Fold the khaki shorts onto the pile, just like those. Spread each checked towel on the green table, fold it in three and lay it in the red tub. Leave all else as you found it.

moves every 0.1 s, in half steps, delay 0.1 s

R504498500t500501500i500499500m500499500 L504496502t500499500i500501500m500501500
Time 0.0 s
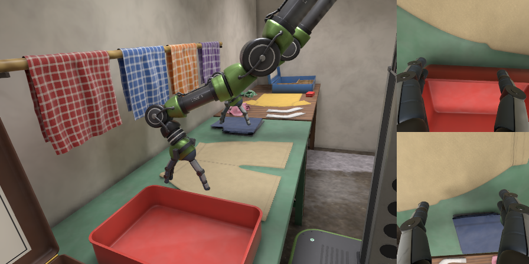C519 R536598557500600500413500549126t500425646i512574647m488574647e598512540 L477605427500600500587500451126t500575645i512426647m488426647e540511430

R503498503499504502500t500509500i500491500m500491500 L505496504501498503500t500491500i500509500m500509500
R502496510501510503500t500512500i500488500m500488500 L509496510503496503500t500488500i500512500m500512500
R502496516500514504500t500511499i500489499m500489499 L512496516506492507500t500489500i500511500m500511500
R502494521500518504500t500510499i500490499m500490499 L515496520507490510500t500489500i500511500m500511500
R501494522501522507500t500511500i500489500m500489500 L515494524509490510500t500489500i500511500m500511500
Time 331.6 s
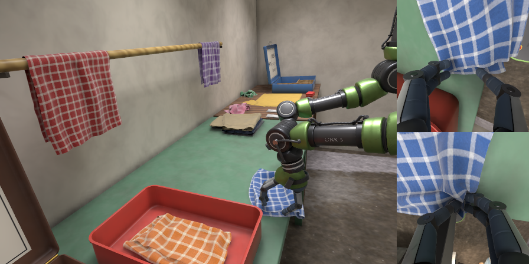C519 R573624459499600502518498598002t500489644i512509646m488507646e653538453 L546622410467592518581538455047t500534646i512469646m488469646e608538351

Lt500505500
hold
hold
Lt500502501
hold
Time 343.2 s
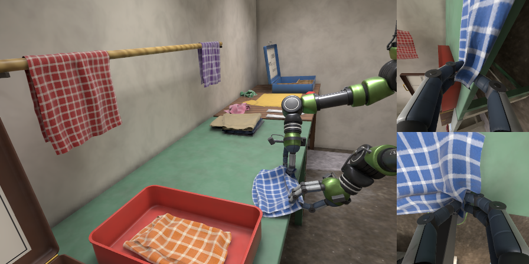C519 R572617458493600504520497598002t500489644i512509646m488507646e660538451 L560618412409535524534594491000t500510646i512496647m488495648e603534328

R470456509502500514500 L469452510493500475500
R469454510502500514500 L467452511493500475500
R469454510503500512500 L468450512493500475500
R471454511501502512500 L470450513494500478500
R471454511501502512500 L470450513494500478500
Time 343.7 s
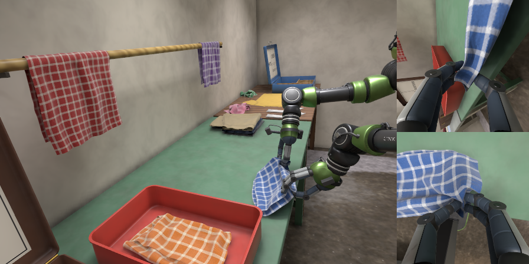C519 R566609460484599506520497598002t500489644i512509646m488507646e660538451 L554609414417551521550586487000t500510646i512496647m488494648e611533326

R473456512501504512500 L472452514496498481500
R473456512501504512500 L472454514496498481500
R473458512500504511500 L472456514495498482500
R475458513500502509500 L473456512495498482500
R475460513500502509500 L475458513496498485500
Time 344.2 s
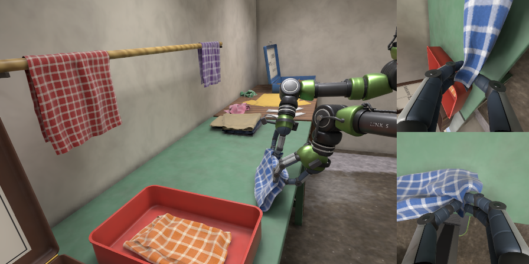C519 R560600462477597507523498597002t500489644i512509646m488507646e659538451 L549600416425563519561578484000t500510646i512496647m488494648e614535332

R476462514500502509500 L475460511496498485500
R477466512500504509500 L477464512496500485500
R480468511 L478466510496500485500
R481470509501502507500 L483470510497500488500
R486474507 L485474509498498490500
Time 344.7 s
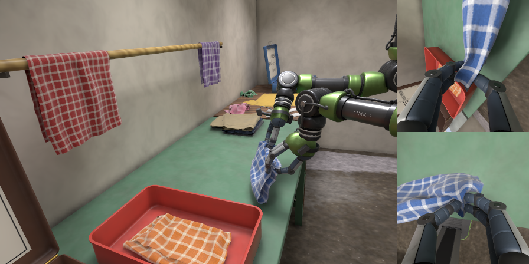C519 R555593465472596508525499597002t500489644i512509646m488507646e657538452 L544593419432571517569570483000t500510646i512496647m488494648e613536339

R491482505500502504500 L491484505
hold
L500496500
R501498498
hold
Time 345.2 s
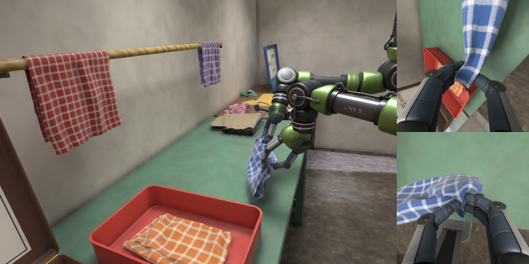C519 R553591466470595508526500597002t500489644i512509646m488507646e657538452 L542591420434574516572568483000t500510646i512496647m488494648e612537341

hold
hold
hold
L501500498
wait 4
R495488507501498503500 L498490505
R486478516500498504500 L494478513501498498500
R480466526499500506500 L488466521501494498500
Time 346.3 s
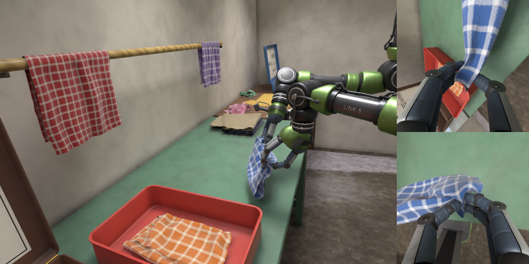C519 R553589467469595508525500597002t500489644i512509646m488507646e656538452 L541590420434574516572568483000t500510646i512496647m488494648e612537342

R475458533499500508500 L485458528499492497500
R472454538498500510500 L485452535498492499500
R470450543498498510500 L484450541500492500500
R470448548497498512500 L484448546500490500500
R468448552499500513500 L485448548500490500500
